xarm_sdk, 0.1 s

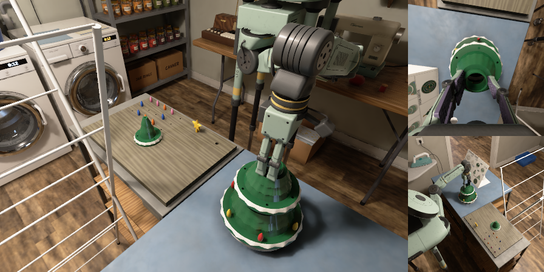R 694 325 214, 0 0 -100, -100 -8 0, 49. Base. Camera 1077 446 591, -59 -49 -63, -64 77 1
arm.set_servo_cartesian([694.4, 324.5, 213.5, 179.9, 0.2, -85.6])
arm.set_gripper_position(346)
base.move(0.0, 0.0, 0.0)

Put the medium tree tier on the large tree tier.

arm.set_servo_cartesian([694.6, 325.3, 209.4, 180.0, 0.3, -85.6])
arm.set_gripper_position(200)
base.move(0.0, -0.1, 0.0)
